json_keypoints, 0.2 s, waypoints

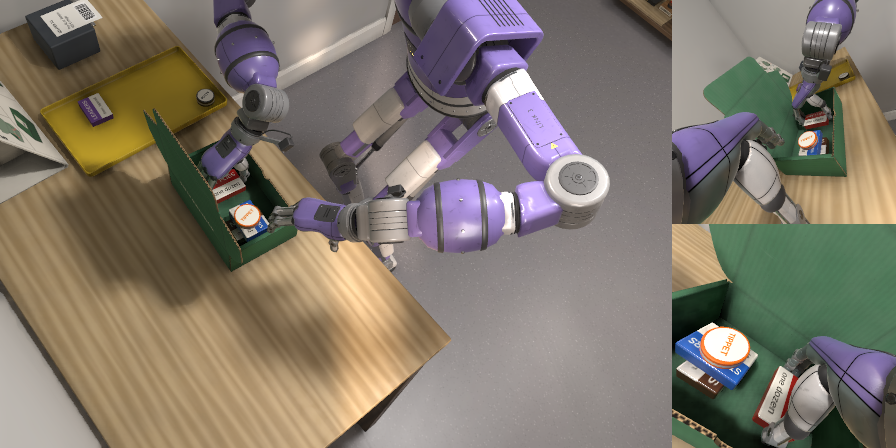R 505 70 33, 0 0 -100, 99 15 0, 73, tips 15 3 124, 21 92 126, 4 91 125, -13 91 121. L 430 291 153, 11 -13 -99, -65 74 -17, 96, tips 15 13 123, 21 -102 125, 4 -107 125, -13 -107 122. Base. Camera 758 765 1201, -32 -39 -87, -88 45 13
{"right": {"points": [504.9, 70.3, 152.6, 458.9, 63.4, 32.6, 551.0, 77.3, 32.6], "thumb": [15.0, 3.3, 124.4], "index": [21.0, 91.7, 126.2], "middle": [4.2, 91.3, 125.4], "ring": [-12.6, 91.0, 121.3]}, "left": {"points": [417.0, 306.7, 271.3, 392.6, 334.3, 143.2, 468.1, 248.4, 162.9], "thumb": [14.8, 12.7, 122.8], "index": [20.7, -101.6, 125.5], "middle": [3.8, -106.7, 125.0], "ring": [-12.5, -107.2, 121.7]}, "base": [0.0, 0.0, 0.000]}

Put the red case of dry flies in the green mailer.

{"right": {"points": [504.7, 70.5, 140.6, 466.1, 64.0, 20.5, 543.8, 76.8, 20.7], "thumb": [15.0, 7.3, 124.4], "index": [21.0, 89.7, 126.2], "middle": [4.2, 89.3, 125.4], "ring": [-12.6, 90.0, 121.3]}, "left": {"points": [417.2, 307.2, 271.0, 392.8, 334.4, 142.8, 467.8, 248.2, 162.7], "thumb": [14.9, 12.7, 122.8], "index": [20.9, -105.3, 124.2], "middle": [3.8, -105.8, 124.7], "ring": [-12.4, -106.7, 121.7]}, "base": [-0.2, 0.2, 0.000]}
